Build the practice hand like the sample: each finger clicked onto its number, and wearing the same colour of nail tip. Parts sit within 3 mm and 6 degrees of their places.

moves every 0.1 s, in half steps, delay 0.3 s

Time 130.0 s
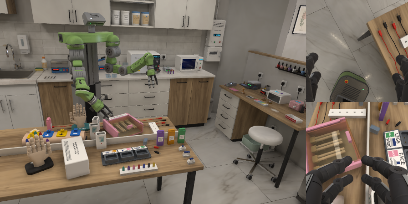C522 R436658565558578524535503406015t519485647i518515647m482515647r482485647e369609623 L510644706522596484477490403126t518574647i518426647m482426647r482574647e435622750

B559495491
B558494492
B557495492
B556495492
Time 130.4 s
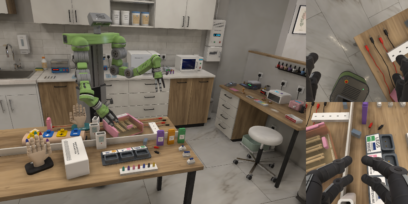C522 R448658545559577523533503406015t519485647i518515647m482515647r482485647e383609606 L526644685522596484475490404126t518574647i518426647m482426647r482574647e452622731

B554495492
B551495493
B548495493
B545496493
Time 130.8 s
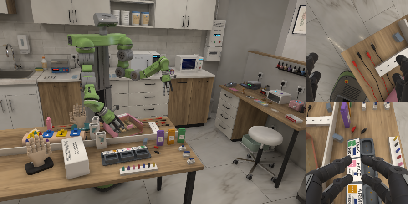C522 R460658526559577522530503405015t519485647i518515647m482515647r482485647e396609589 L541644664521596484472490404126t518574647i518426647m482426647r482574647e469622712

B542496494
B538497495
B534497495
B530497496
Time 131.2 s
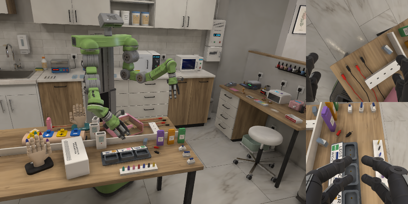C522 R470658510560577520529503404015t519485647i518515647m482515647r482485647e407609573 L553644646521596483471490405126t518574647i518426647m482426647r482574647e482622695

B525497496
B520498497
B515499498
B510499499
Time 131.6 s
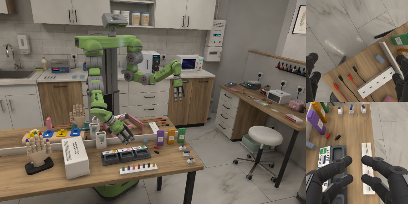C522 R476658499560578520527503404015t519485647i518515647m482515647r482485647e415609562 L562644634521596483469490405126t518574647i518426647m482426647r482574647e492622683

hold
hold
hold
R498498505 L497500504
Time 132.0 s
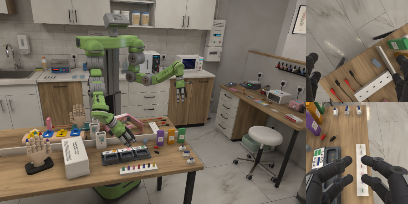C522 R479658494560578519527503404015t519485647i518515647m482515647r482485647e419609557 L565644629520596483469490406126t518574647i518426647m482426647r482574647e496622677

R501508502e503508496 L501510502e505510497
R503524501e503522496 L502524499e504524498
R501538502e501536497 L500540500e504538498
R499548503e502544499 L499550503e500548500
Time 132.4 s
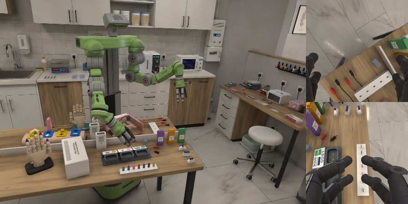C522 R478658495560577519527503404015t519485647i518515647m482515647r482485647e419609557 L565644629521596483469490406126t518574647i518426647m482426647r482574647e496622677

R497554504e501550497 L497556504e500554500
R497552504e501550497 L497552504e502552499
R499544503e501546497 L499546503e504548498
R499542503e501544497 L501544502e504546498
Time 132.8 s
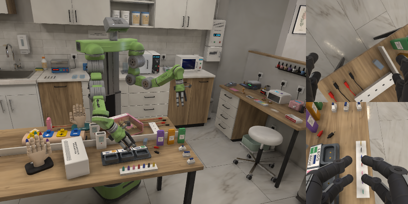C522 R479667495560578519527503404015t519485647i518515647m482515647r482485647e419615557 L565653629520596483469490406126t518574647i518426647m482426647r482574647e496630677

R499542503e501544497 L501544502e504544498
R499542503e502544499 L499542503e504544498
R499542503e502544499 L499542503e502544499
R499540503e502544499 L499542503e502544499
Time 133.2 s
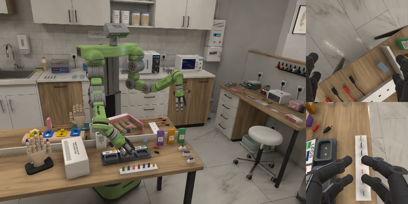C522 R479677495560577519527503404015t519485647i518515647m482515647r482485647e419626557 L565663629521596483469490406126t518574647i518426647m482426647r482574647e496640677

R500534504e502540499 L499536503e504540498
R499520503e502528499 L499520503e505526497
hold
hold
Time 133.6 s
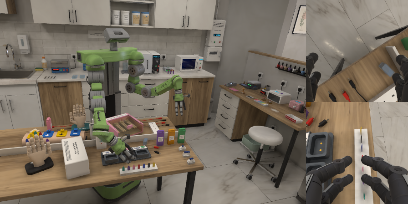C522 R479686495560577519527503404015t519485647i518515647m482515647r482485647e419635557 L565672629521596483469490406126t518574647i518426647m482426647r482574647e496649677

hold
hold
hold
R498512492e502502487
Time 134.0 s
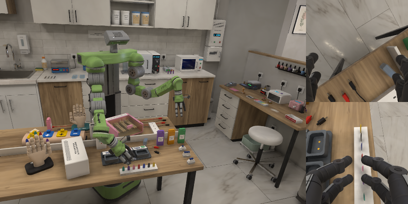C522 R479688494560577519527503404015t519485647i518515647m482515647r482485647e419639557 L565674629521596483469490406126t518574647i518426647m482426647r482574647e497652677

R495524482501502502500
R496532484
R499528494
R499520503
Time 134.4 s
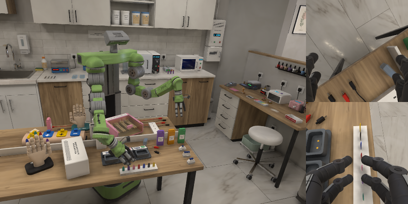C522 R478690493560577519527503404015t519485647i518515647m482515647r482485647e419639556 L565674629521596483469490406126t518574647i518426647m482426647r482574647e497652677

hold
hold
Rt500503500i500497500m500497500r500503500 L499500503
Rt500505500i500495500m500495500r500506500
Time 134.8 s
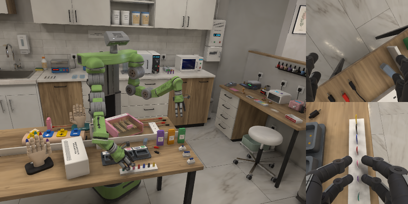C522 R478695491560578519526504404015t519485647i518515647m482515647r482485647e419639554 L565674629521596483469490406126t518574647i518426647m482426647r482574647e497653677

Rt500505500i500495500m500494500
Rt500505500i500495500m500494500r500506500
Rt500505500i500494500m500494500r500506500
Rt500505500i500494500m500495500r500505500
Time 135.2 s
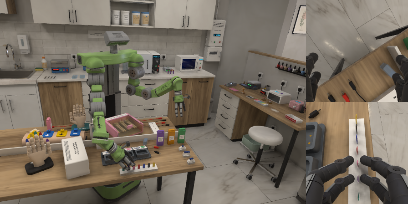C522 R478695491560578519526504403008t519489647i518512647m482512647r482488647e419640554 L565674629521596483469490406126t518574647i518426647m482426647r482574647e497653677

Rt500501499i500497498m500496498r500504498
Rt500503498i500494497m500492496r500508496
Rt500502498i500496497m500494496r500506496
Ri500497498m500494497r500506497
